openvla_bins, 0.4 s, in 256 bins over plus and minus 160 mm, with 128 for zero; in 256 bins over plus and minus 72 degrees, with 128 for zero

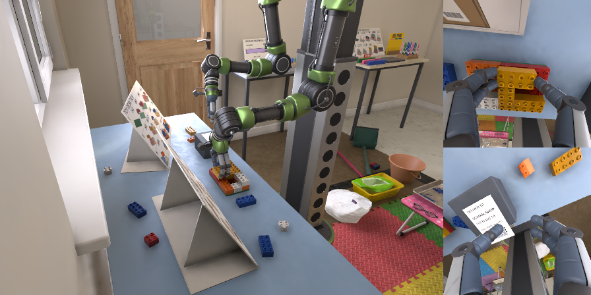R -44 -140 1369, -1 88 47, -8 -47 88, 46, tips 0 -32 145, 12 31 147, -12 30 146. L -9 83 1125, -1 89 46, -41 -42 81, 57, tips 0 36 145, 12 -39 146, -12 -39 147. Base. Camera 660, 1 -88 -47

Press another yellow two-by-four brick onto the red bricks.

129 128 128 128 128 128 92 128 128 128 128 128 128 128 128 128 128 139 134 128 128 128 86 128 128 128 128 128 128 128 128 128 128 128 128
